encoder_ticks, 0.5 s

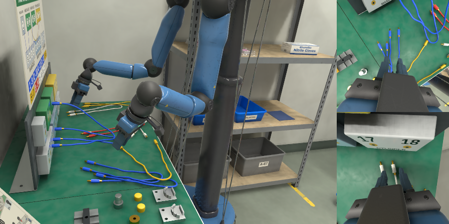R joints 11 10 86 11 -74 -27, 584 -273 49, 41 11 -91, 26 -97 0, 35. L joints 35 -2 118 28 -107 -66, 424 335 145, 34 -31 -89, -67 -74 0, 24. Torso joints 737. Base. Camera 528 1146 613, -29 -87 -39, -96 28 7
2175,2166,3029,2173,1202,1740,35,2446,2028,3387,2366,826,1292,24,737,0,0,2048

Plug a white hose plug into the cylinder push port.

2174,2186,2941,2182,1267,1714,24,2447,2028,3387,2366,826,1292,24,737,0,0,2048
